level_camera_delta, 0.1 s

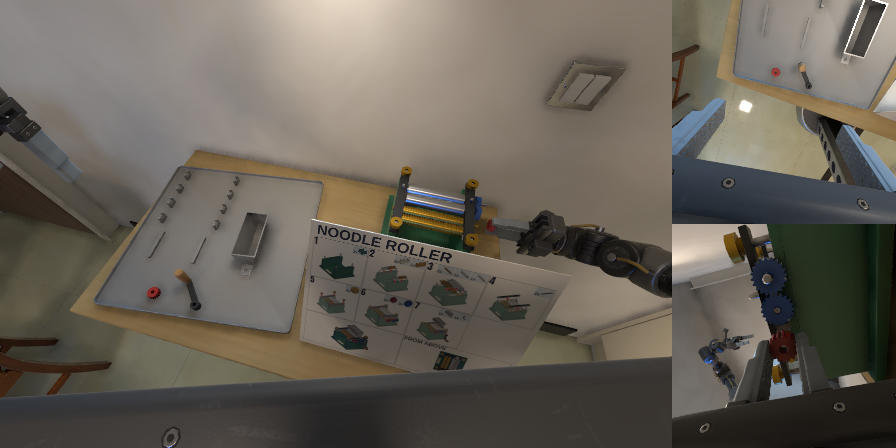R 373 557 368, -96 1 27, 1 100 -1, 24. L -419 277 278, 0 100 0, 99 0 -12, 110. Base. Head -3 56. Camera 672, 0 83 56, 100 0 0

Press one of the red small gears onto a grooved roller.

R496499498500500500477 L500500500 B500500500
